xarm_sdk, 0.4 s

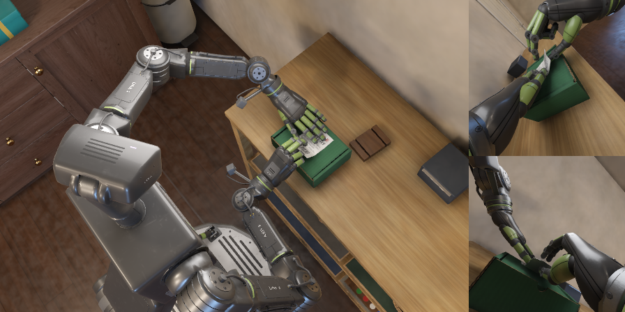R 476 4 100, 91 4 -42, 41 2 91, 16, tips 15 30 124, 24 61 125, 7 62 124, -10 42 58, -22 41 53. L 527 88 31, 8 -17 -98, -13 98 -18, 31, tips 55 -104 75, 27 -145 95, 5 -155 99, -18 -145 97, -40 -123 85. Base. Camera 129 -442 1450, 13 37 -92, 78 -61 -14
right.set_servo_cartesian([476.0, 4.2, 99.8, 114.5, 0.3, 92.4])
right.set_gripper_position(143)
right.move_thumb(15.0, 30.5, 123.9)
right.move_index(23.6, 61.5, 124.8)
right.move_middle(6.6, 61.9, 124.5)
right.move_ring(-10.4, 41.9, 57.7)
right.move_little(-22.1, 40.7, 52.7)
left.set_servo_cartesian([527.4, 88.2, 30.6, -169.5, 3.1, -172.1])
left.set_gripper_position(276)
left.move_thumb(55.1, -103.9, 74.8)
left.move_index(26.8, -144.7, 95.0)
left.move_middle(4.8, -155.5, 99.2)
left.move_ring(-17.6, -145.1, 97.4)
left.move_little(-40.0, -123.1, 84.8)
base.move(0.0, 0.0, 0.0)

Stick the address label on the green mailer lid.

right.set_servo_cartesian([474.7, 4.1, 102.7, 114.6, 0.3, 92.4])
right.set_gripper_position(253)
right.move_thumb(15.0, 22.1, 124.0)
right.move_index(23.6, 65.7, 124.9)
right.move_middle(6.5, 65.9, 125.0)
right.move_ring(-10.4, 40.5, 63.0)
right.move_little(-21.8, 40.0, 57.9)
left.set_servo_cartesian([525.9, 90.6, 23.3, -171.8, 2.7, -172.2])
left.set_gripper_position(143)
left.move_thumb(54.6, -103.8, 75.0)
left.move_index(27.0, -137.5, 102.9)
left.move_middle(2.8, -146.9, 108.8)
left.move_ring(-17.8, -143.1, 99.4)
left.move_little(-40.1, -123.0, 84.9)
base.move(0.1, 0.0, 0.0)
